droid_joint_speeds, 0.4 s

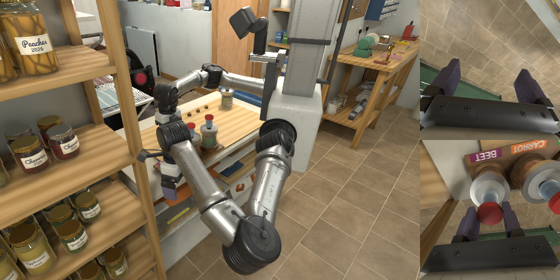R joints 102 -8 -88 74 -79 94 -71, 468 170 206, 0 0 -100, -43 -90 0, 41. L joints 138 95 -111 130 -76 112 -142, 299 449 223, 0 0 -100, 0 -100 0, 94. Torso joints 398. Base. Camera 27 944 756, 27 -79 -56, -95 -32 0

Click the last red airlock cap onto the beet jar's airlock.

[-0.04, 0.01, -0.03, 0.05, -0.03, -0.04, 0.03, 0.70, 0.00, 0.00, 0.00, 0.01, 0.01, 0.00, 0.01, 0.00, -0.001, 0.000, 0.000, 0.000]
